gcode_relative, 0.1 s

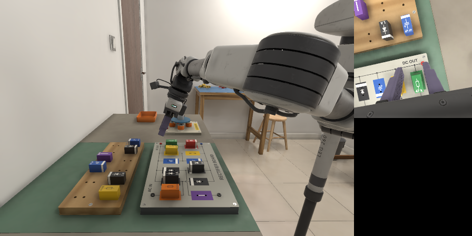R 719 -172 85, 37 0 -93, -2 -100 0, 37. Base. Camera 690 415 307, -4 -96 -29, -100 3 1

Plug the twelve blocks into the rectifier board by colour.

G91 G1 X17.9 Y-0.8 Z-0.1 A0.0 B3.6 C0.0 S36.6
